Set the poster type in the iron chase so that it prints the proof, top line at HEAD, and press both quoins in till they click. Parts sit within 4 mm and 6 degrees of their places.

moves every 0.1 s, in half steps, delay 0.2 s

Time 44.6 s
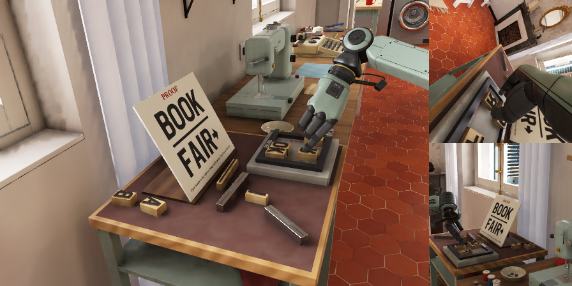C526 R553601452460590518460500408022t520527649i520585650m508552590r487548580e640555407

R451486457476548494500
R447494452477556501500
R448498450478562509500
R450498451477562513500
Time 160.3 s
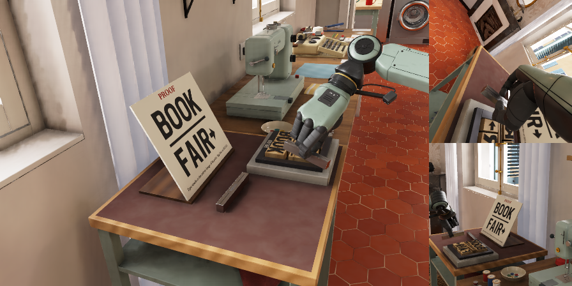C526 R547600435469594512437489423005t522537629i524569631m508554576r487551568e646555401

R511498602504482479500
R510498590500484480500
R509498577494488483500
R506498567493490484500
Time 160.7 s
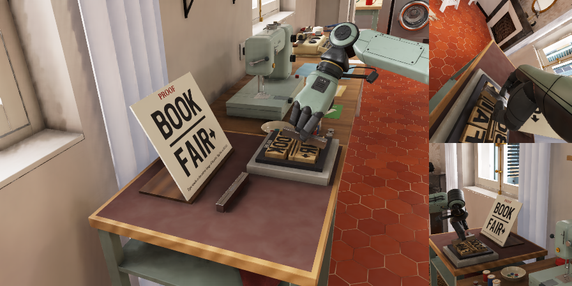C526 R550600458476596514449499414005t522537629i524569631m508554576r487551568e635548417

R506498563494490487500
R507498558494492492500
R506502543498494495500
R504506524
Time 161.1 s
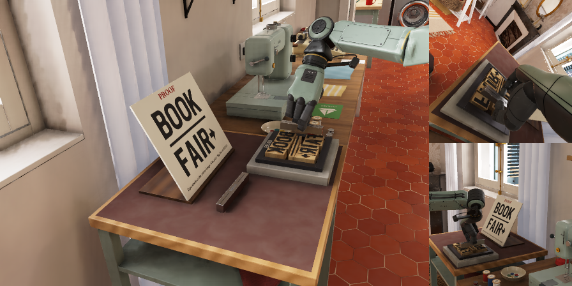C526 R552601474485599507458500409005t522537629i524569631m508554576r487551568e624536434

R504508509
hold
R500502500500500500500
hold
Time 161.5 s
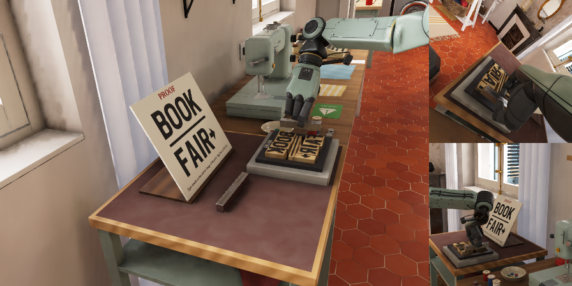C526 R553602480488599505460500408005t522537629i524569631m508554576r487551568e621529441

hold
hold
hold
hold
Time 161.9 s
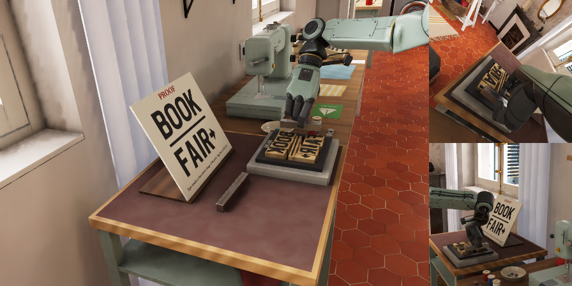C526 R553603480488599505460500408005t522537629i524569631m508554576r487551568e620528442

R502498504
R502500505503500501500
R502506505
R503512503
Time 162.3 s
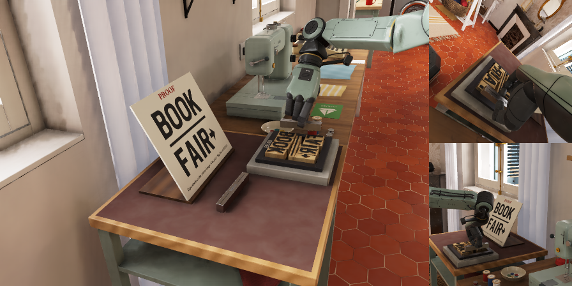C526 R554602481488599506460500408005t522537629i524569631m508554576r487551568e620528442

R503514501500498500500
R500516500
R498514501
R500512500
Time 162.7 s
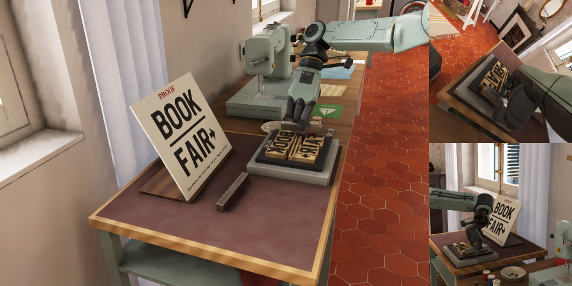C526 R554605481487599506461501408005t522537629i524569631m508554576r487551568e620528442

R498508495
R496502491
R494500487
R494500487
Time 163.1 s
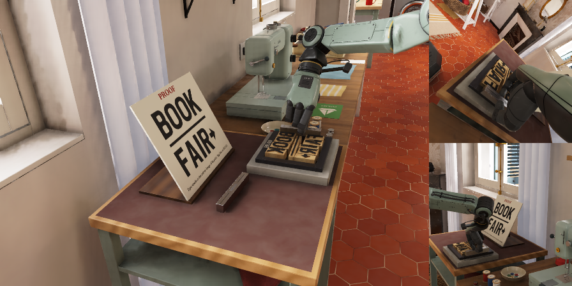C526 R553608481487599506461501408005t522537629i524569631m508554576r487551568e620527443

R497500488
R495498489t501507498i502492496m500500499r500501499
R494498487
R494500487
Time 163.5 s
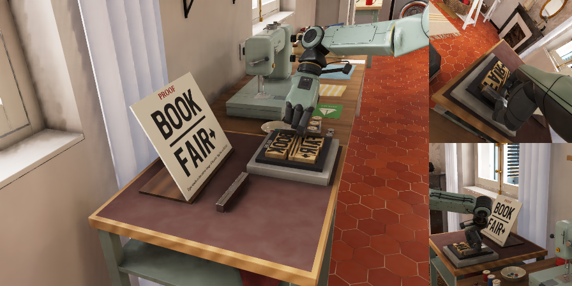C526 R553608478487599506461501408005t522537629i524569631m508554576r487551568e620529441

R497502493
R499504498
R499508498
R499510498
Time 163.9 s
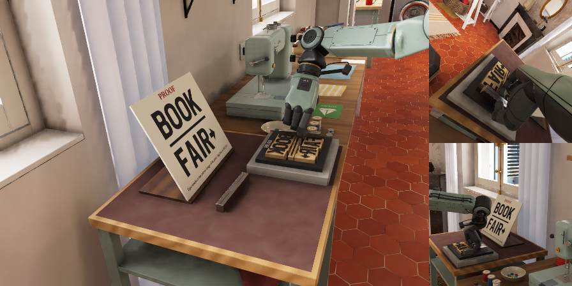C526 R552608476487599506461501408005t523537629i525569631m508554575r487552567e620530439

R499508498
R499508498
hold
hold
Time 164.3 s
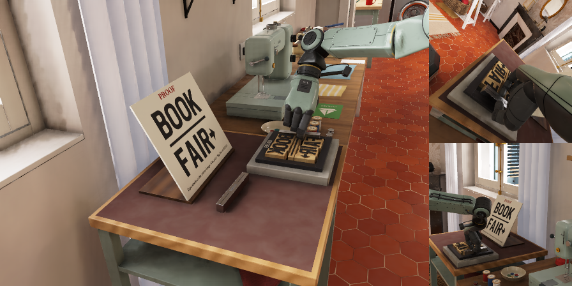C526 R552609476487599506461501408005t523537629i525568630m508554575r487552567e620529440

Rt500504498i500497498
Rt500500501i500499500
R499508498t500499500i500501500
R499508498t500499500
Rt500499499i500502501
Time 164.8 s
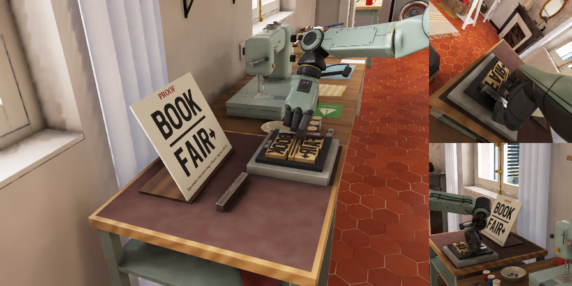C526 R552609476487599506461500408006t523536630i525568630m508554575r487552567e619529440

Rt500498500i500503502
Rt500495500i499508502m500500501r500500501
Rt500495500i498515502m500499506r500498506
Rt499498499i497517502m500498509r500497508
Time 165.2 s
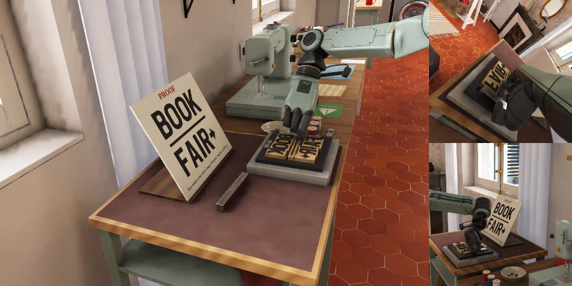C526 R551609476487599506461500408008t523534629i526568629m508554575r487552567e619529440

Rt499501500i496515503m500498509r500497508
R499496498t499502500i497511503m500500507r500499506
R498476496500502500500t500502500m500501505r500500504
R487470486501510502500
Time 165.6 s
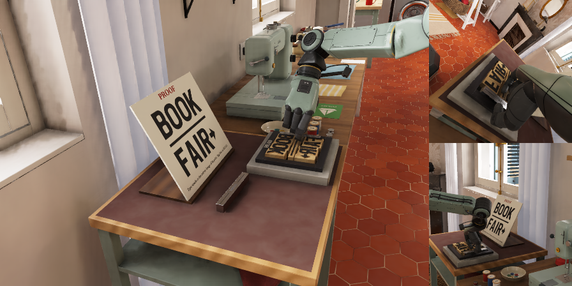C526 R552609476487599506461500408017t522531629i523582629m508551585r487548576e619529440

R471480469503522507500i500495500
R462492454504532514500i501492499m500500501r500500501
R454496446505540522500
R450500442503546527500
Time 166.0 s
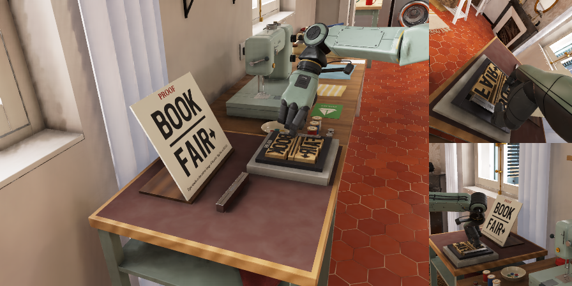C526 R547604472484598509451500413017t522532629i522586631m508553589r487549579e623535434

R445502437497550528500
R443500436488556527500i500499500
R440500435482558523500
R439502438478558519500
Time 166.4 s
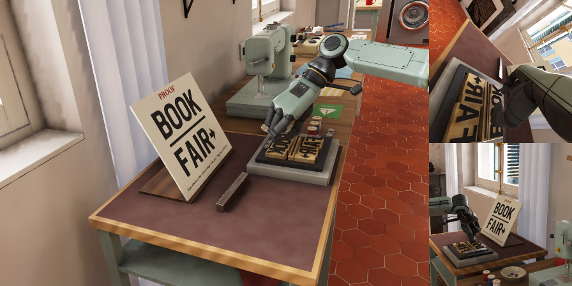C526 R535604459472595516424488436015t522533629i523581631m508552590r487549580e633548416

R443500442478554514500
R451500450482548513500
R455500454483544510500
R462500460484538503500
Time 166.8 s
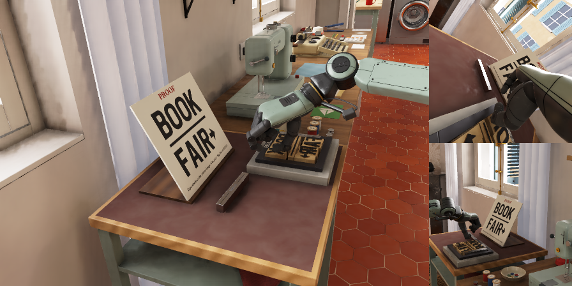C526 R523604446468594514407472476014t522533629i523580631m508552590r487549580e639553403

R464500464484532498500
R463500466484530494500
R461500467484530490500
R461502467485528482500
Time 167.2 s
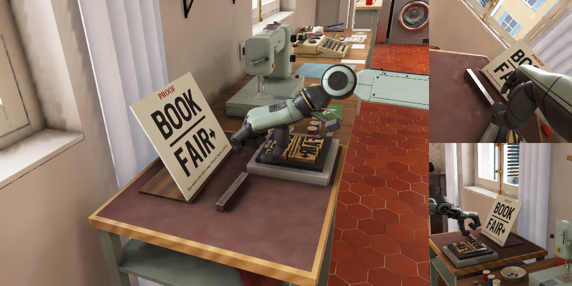C526 R515604437471595510405471507014t522533629i523580631m508552590r487549580e639554398

R460506465487528475500
R461508467487530475500
R461514467489530476500
R466522469493524479500
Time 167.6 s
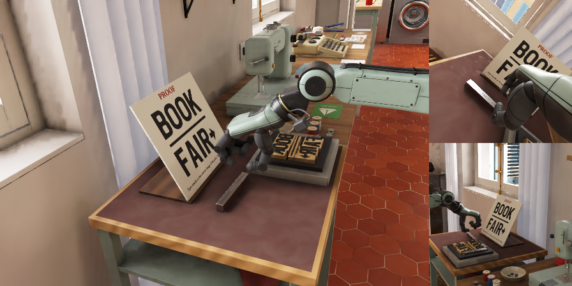C526 R506605429488599504406487530014t522533629i523580631m508552590r487549580e628550397

R478520481497516488500
R491514491
R498508496500502500500
hold
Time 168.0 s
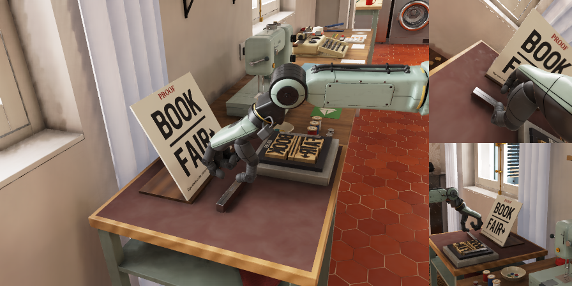C526 R501610424500600500411500545014t522533629i523580631m508552590r487549580e614544396

hold
hold
hold
hold
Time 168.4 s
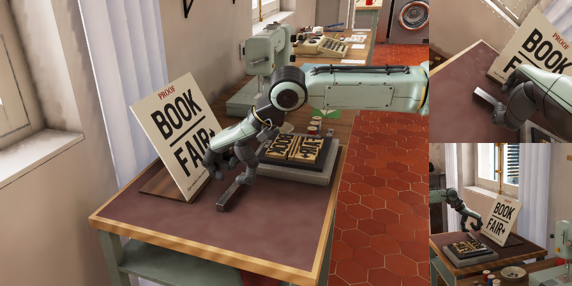C526 R501610423500600500411500546014t522533629i523580631m508552590r487549580e614544396

R502508499
R504518498498500501500
R504522498
R503522501
R502520499
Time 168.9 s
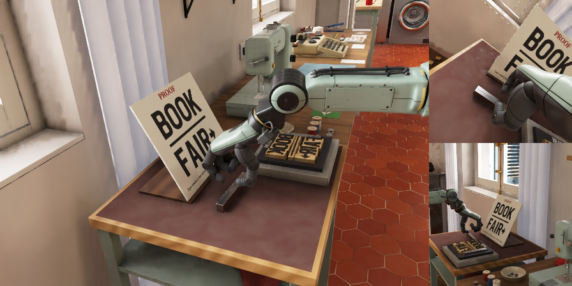C526 R501612423500600500411500546014t522533629i523580631m508552590r487549580e614544396

R500516500
R500510500
R500504500
R500502500
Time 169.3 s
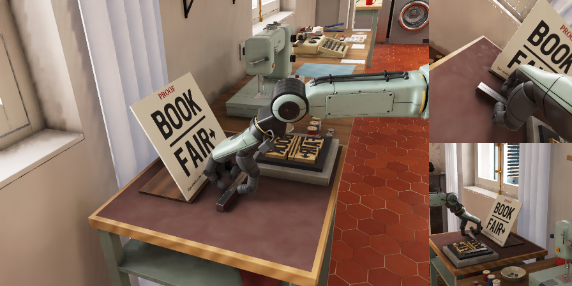C526 R502617423500600500411500546014t522533629i523580631m508552590r487549580e613543396

hold
hold
Rt500501500i500498500
Rt500504500i501495500
Ri501495500
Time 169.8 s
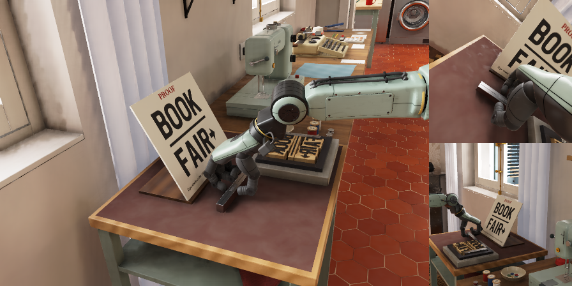C526 R502618423500600500411500546014t522533629i523580631m508552590r487549580e613543396

Rt500504500i501495500
Ri500495500
Rt500502500i500495500
Rt500502500i500498500
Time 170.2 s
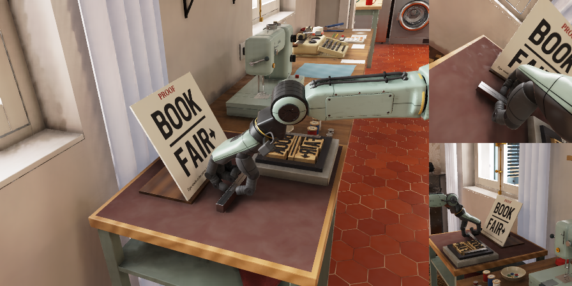C526 R502618423500600500411500546007t522537629i524574631m508552590r487549580e613543396

Rt500499499i500499499
Rt500502498i501496498m500500498r500500498
Rt500505497i501493496m500499496r500500496
R500496500
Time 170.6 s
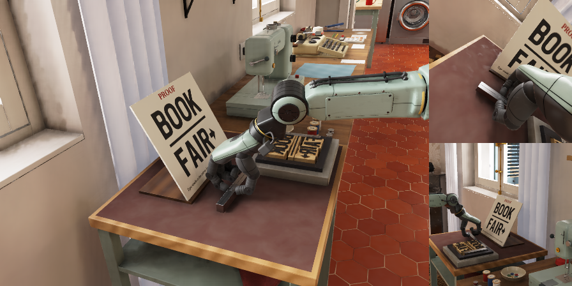C526 R502618423500600500411500546006t522537629i524572631m508552590r487549580e613543396

R500480500t501507497i501493497m500500496r500500496
R503460501501500502500t501507498m500500496r500500497
R517448508502500510500m500500496r500500497
R535446515506500517500m500500496r500501497
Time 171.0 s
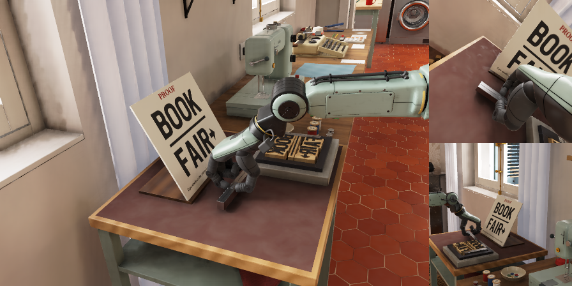C526 R502615423500600500411500546004t522538628i524571630m508552584r487549575e614544396

R550454519507498525500
R558464522510498533500m500500496r500501497
R564474526512498536500
R573482531512498527500m500501497r500501497
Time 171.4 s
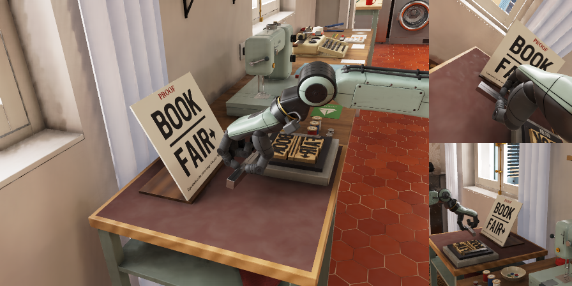C526 R509604427484599504412484545004t522539628i524571631m508552580r487550571e627551394

R585492538509498516500
R590498543507498506500
R589500546506498499500
R589500546506498493500
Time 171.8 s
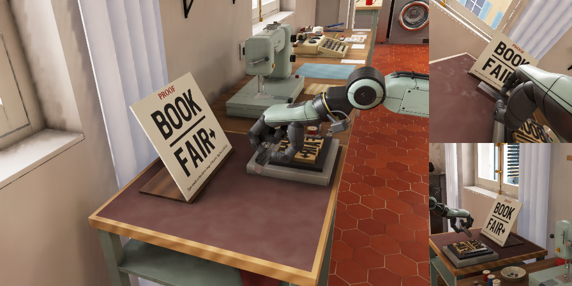C526 R526600435467594511416466541004t522539628i524571631m508553576r487551568e650557390

R588500544501498487500
R579500543494498476500
R569500541487498466500
R561500538484498464500
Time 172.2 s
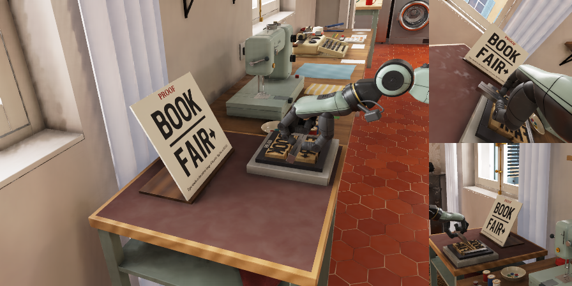C526 R545600445473596512413471539004t522539628i524571631m508553576r487551568e662558387

R555500534485500467500
R545502528489500476500
R530504517494500487500
R514508507498500495500
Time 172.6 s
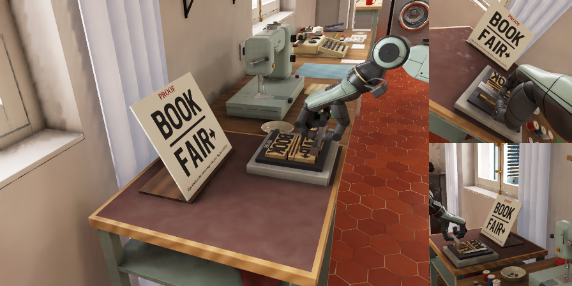C526 R559601453496600502408495540004t522539628i524571631m508553576r487551568e658558391

R503506503
hold
hold
R500500500
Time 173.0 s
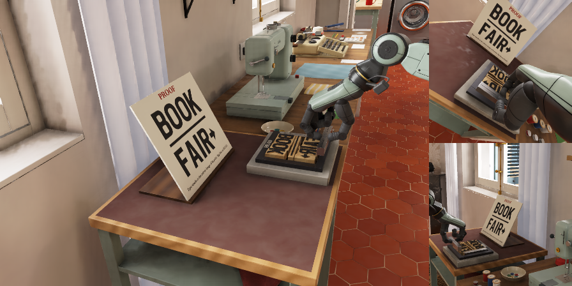C526 R562602454499600500408499540004t522539628i524571631m508553576r487551568e657558392

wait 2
R501498497499498498500
R503500497498496496500
R503506497498496496500
R503512497498498496500
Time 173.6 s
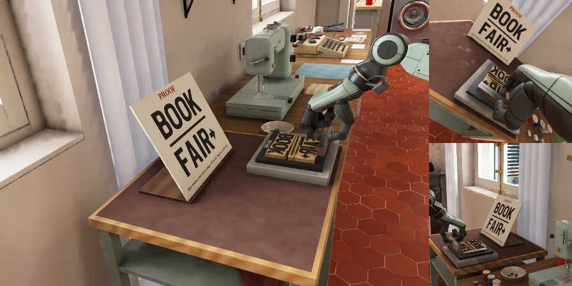C526 R562602454500600500408500539004t522539628i524571631m508553576r487551568e657558392

R502516499
R500516500
R500514500
R500512500
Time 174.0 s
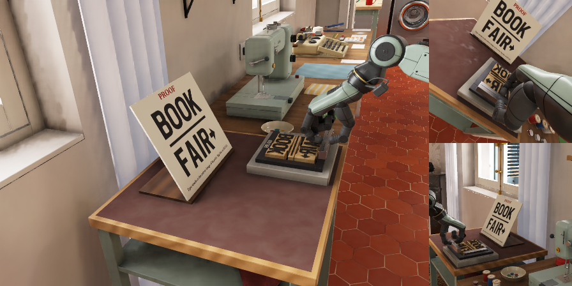C526 R563605454503600499407503537004t522539628i524571631m508553576r487551568e657558393

R496508502
R491502504
R487500506
R487500506
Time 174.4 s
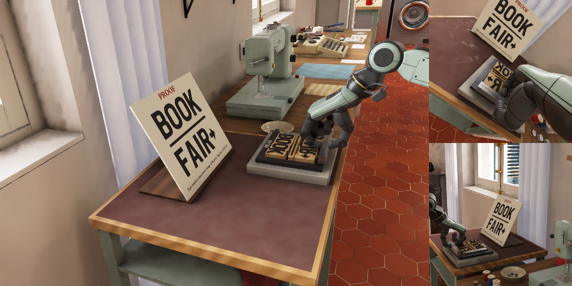C526 R563608454503600499407503538004t522539628i524571631m508553576r487551568e656558393

R487500506
R487498506
R487498506
R487498506
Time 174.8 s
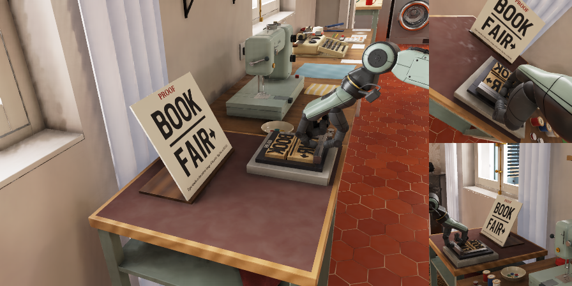C526 R560608455503600499407503538004t522539628i524571631m508553576r487551568e654557394

R493500503
hold
hold
R498502501498500501500
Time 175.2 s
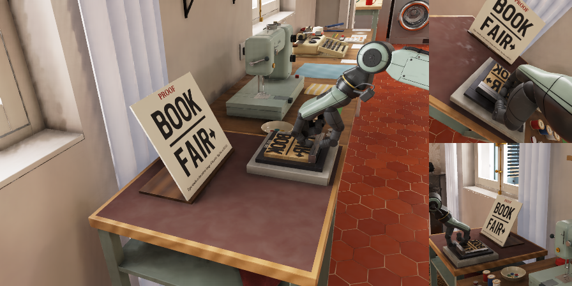C526 R558608456503600499407503538004t523538629i524570630m508553576r487551568e652557396

R498502501495500502500
R499502503
R499502503498500501500
R500502504498500501500
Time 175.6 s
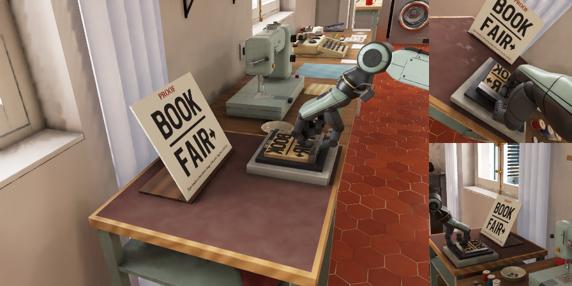C526 R558608456502600497407503538004t523538629i524570630m508553576r487551568e652557396

R501500508
R501500508
R501500506
R501500506502500499500
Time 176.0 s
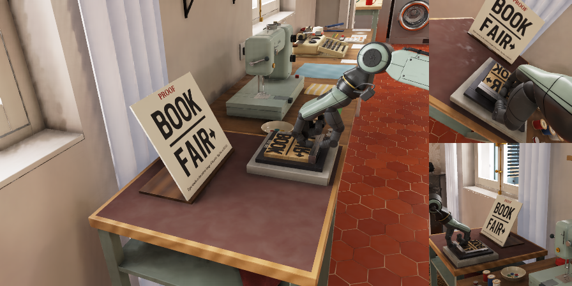C526 R558609456501600495407503537004t523538629i524570630m508553576r487551568e652557397

R500502504504500498500
R499504503505500498500
R500506500
R499506498502500499500
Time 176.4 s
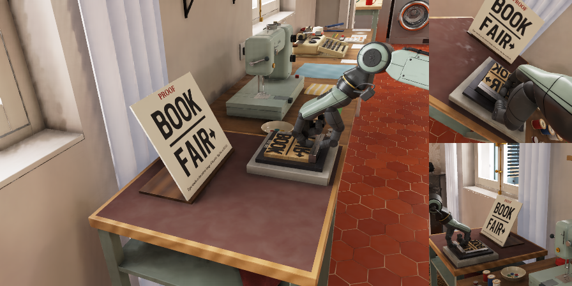C526 R558609457502600497407503537005t523538629i524570630m508553576r487551568e652557397

R497508499
hold
R499508498
hold
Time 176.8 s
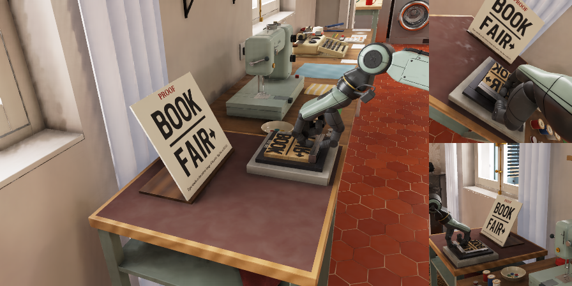C526 R558609457502600499407502538005t523537629i524569630m508553576r487551568e652557396

hold
R499508498503500497500
R499508498506500495500
hold
R499508498503500497500
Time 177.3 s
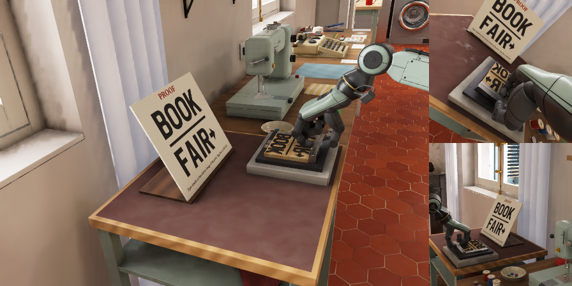C526 R558609457502600500407502538005t523537629i524569630m508553576r487551568e653557396

hold
hold
R500506500503498497500
R500504500
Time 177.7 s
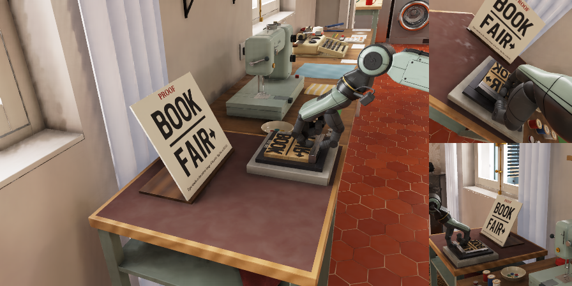C526 R558609457503600503408502538005t523537629i524569630m508553576r487551568e653557395

R501504502
R501504502501500497500
hold
hold
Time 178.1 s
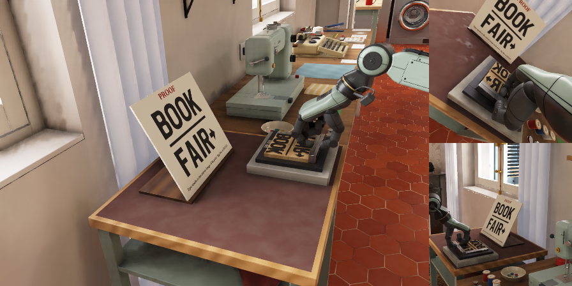C526 R558609457504600504407502537005t523537629i524569630m508553576r487551568e653557395

Rt500504498i500497499
Rt500501500i500499500
Rt500499500i500501500
Rt500499500
Ri500502500
Rt500498500i499503501
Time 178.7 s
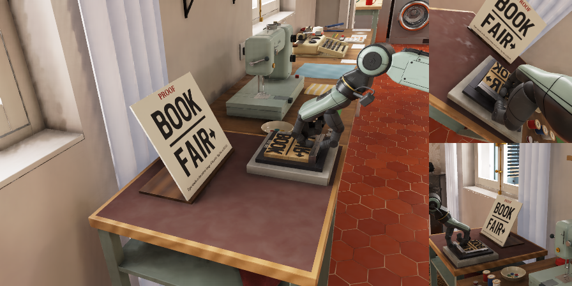C526 R558609457504600504407503537005t523537629i525569629m508553576r487551568e653557395

Rt500495500i499508501m500500501r500500501
Rt499496500i498512502m500499506r500498506
Rt499499500i498512502m500500507r500497507
Ri498510502m500500507r500498508
